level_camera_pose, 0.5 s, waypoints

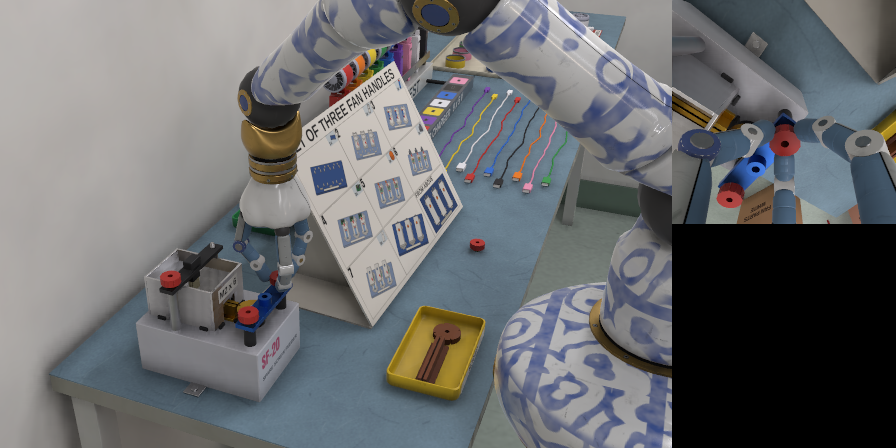R -76 583 907, 1 100 1, 97 0 -24, 20, tips 0 -17 146, 16 9 146, -16 10 146. Base. Camera 714, 0 49 87, 100 0 0
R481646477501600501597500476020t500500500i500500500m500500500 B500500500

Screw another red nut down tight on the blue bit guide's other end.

R481646477500600501600500496026t500496500i503502500m497502501
